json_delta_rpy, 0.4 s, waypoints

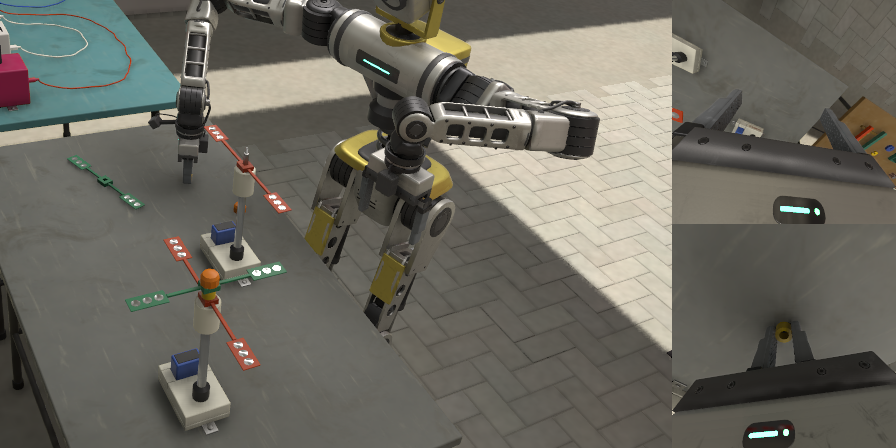R 314 -354 15, 0 0 -100, -67 -74 0, 21. L 400 300 319, 0 0 -100, 0 100 0, 110. Base. Camera 1427 948 1177, -65 -48 -59, -67 72 15

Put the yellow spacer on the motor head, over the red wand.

{"right": {"position": {"x": -8.9, "y": 70.3, "z": 121.9}, "rotation": {"roll": 0.0, "pitch": -0.3, "yaw": -0.5}, "grip": 0.16}, "left": {"position": {"x": -0.1, "y": 0.0, "z": 0.0}}, "base": {"forward": -0.2, "left": 0.0, "turn_left": 0.0}}
